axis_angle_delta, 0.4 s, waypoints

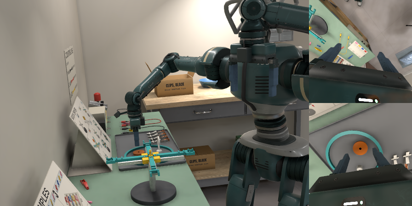R 287 -527 910, 0 0 -100, -59 -81 0, 70. L 433 238 1272, 0 0 -100, 0 100 0, 110. Base. Camera 1218 805 1476, -60 -76 -23, -77 63 -7

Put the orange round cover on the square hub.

right position: -0.2 0.5 -5.1; rotation: -0.96 -0.21 -0.20 0.8
left position: 0.0 0.0 0.0
base: 0.0 0.0 0.0
